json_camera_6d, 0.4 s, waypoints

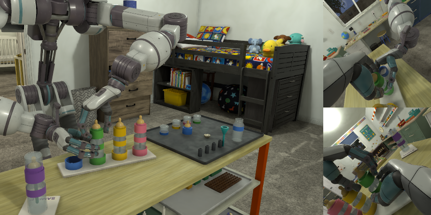R -244 142 1071, 96 25 15, 8 28 -96, 42, tips 22 27 153, 31 89 154, 6 90 154. L -237 84 1059, -4 96 28, 76 -16 63, 55, tips 21 -21 153, 29 -95 154, 5 -96 154. Base. Camera 509, 4 -96 -27
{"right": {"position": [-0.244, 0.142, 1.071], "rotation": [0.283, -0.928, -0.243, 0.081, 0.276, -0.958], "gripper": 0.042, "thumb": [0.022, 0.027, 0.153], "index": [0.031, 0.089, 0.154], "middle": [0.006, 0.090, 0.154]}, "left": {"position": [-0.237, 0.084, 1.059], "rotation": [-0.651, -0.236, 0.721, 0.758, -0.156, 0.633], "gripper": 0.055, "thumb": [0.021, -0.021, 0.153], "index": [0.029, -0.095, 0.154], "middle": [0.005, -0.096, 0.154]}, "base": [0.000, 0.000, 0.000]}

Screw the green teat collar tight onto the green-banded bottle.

{"right": {"position": [-0.245, 0.142, 1.071], "rotation": [0.288, -0.926, -0.246, 0.072, 0.277, -0.958], "gripper": 0.028, "thumb": [0.026, 0.062, 0.143], "index": [0.030, 0.066, 0.148], "middle": [0.006, 0.076, 0.150]}, "left": {"position": [-0.241, 0.084, 1.059], "rotation": [-0.901, -0.160, 0.404, 0.432, -0.231, 0.872], "gripper": 0.054, "thumb": [0.022, -0.020, 0.153], "index": [0.029, -0.095, 0.154], "middle": [0.005, -0.096, 0.154]}, "base": [-0.001, 0.000, -0.001]}
